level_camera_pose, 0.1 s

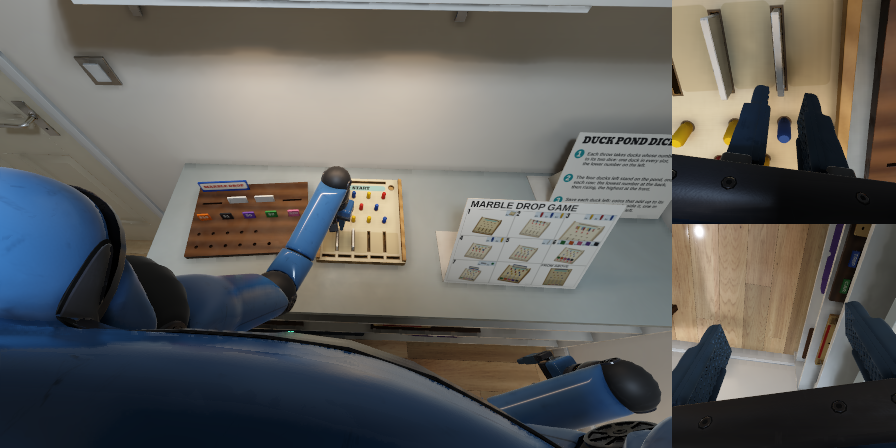R 479 749 -2, 0 100 0, -31 0 95, 94. L 3 784 452, 1 100 0, -96 1 28, 26. Base. Camera 876, 0 87 50, 100 0 0
R620687249500600500469500595094 L501696363501600500404501528026 B500500500

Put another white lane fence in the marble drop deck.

L493696367500600500410500543026
